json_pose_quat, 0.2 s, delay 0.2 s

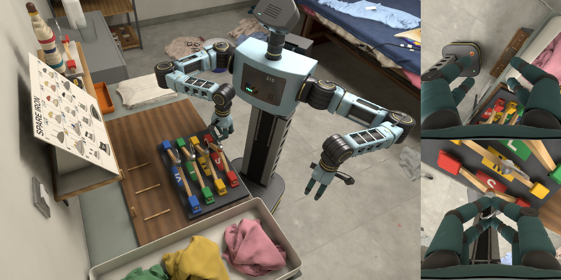R 342 -46 216, 0 0 -100, 2 -100 1, 0, tips 19 -7 130, 19 6 130, -19 6 130, -19 -7 130. L 359 380 229, 0 0 -100, 100 0 0, 54, tips 18 35 131, 19 -35 131, -19 -34 131, -19 35 131. Base. Camera 1030 374 1091, -55 -38 -75, -58 81 2
{"right": {"position": [0.342, -0.046, 0.216], "rotation": [0.003, 1.000, 0.010, 0.001], "gripper": 0.000, "thumb": [0.019, -0.007, 0.130], "index": [0.019, 0.006, 0.130], "middle": [-0.019, 0.006, 0.130], "ring": [-0.019, -0.007, 0.130]}, "left": {"position": [0.359, 0.380, 0.229], "rotation": [0.001, -0.709, -0.706, 0.002], "gripper": 0.054, "thumb": [0.018, 0.035, 0.131], "index": [0.019, -0.035, 0.131], "middle": [-0.019, -0.034, 0.131], "ring": [-0.019, 0.035, 0.131]}, "base": [0.000, 0.000, 0.000]}

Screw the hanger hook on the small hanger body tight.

{"right": {"rotation": [0.003, 0.912, -0.410, -0.001], "thumb": [0.019, -0.005, 0.130], "index": [0.019, 0.003, 0.129], "middle": [-0.019, 0.002, 0.128], "ring": [-0.019, -0.005, 0.129]}, "left": {"rotation": [0.001, -0.709, -0.705, 0.001], "index": [0.019, -0.036, 0.131], "middle": [-0.019, -0.035, 0.131], "ring": [-0.019, 0.035, 0.130]}}
